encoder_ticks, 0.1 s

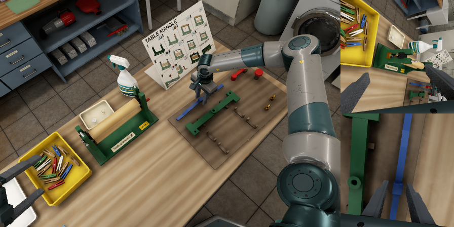R joints 52 89 -82 91 -91 60 -57, 402 -692 44, 0 0 -100, 86 -51 0, 41. L joints 88 12 -90 47 135 -61 22, 797 -76 299, 1 -79 -62, 1 -62 79, 128. Torso joints 837. Base. Camera 313 -73 994, 20 -45 -87, -94 -34 -4
2645,3060,1115,3080,1011,2734,1396,41,3045,2185,1023,2585,3589,1356,2302,128,837,0,0,2048

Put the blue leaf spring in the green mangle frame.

2644,3060,1115,3083,1003,2733,1403,1,3044,2184,1023,2584,3589,1355,2302,128,837,0,0,2048
